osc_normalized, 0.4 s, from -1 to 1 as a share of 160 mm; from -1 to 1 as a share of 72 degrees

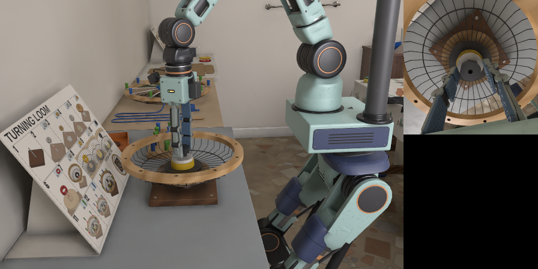R 427 177 128, 0 0 -100, -36 -93 0, 49. Base. Camera 384 1102 487, -1 -94 -34, -100 2 -3

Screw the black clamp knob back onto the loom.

[-0.004, 0.000, -0.003, -0.001, -0.001, 0.569, 0.28, 0.000, 0.000, 0.000]
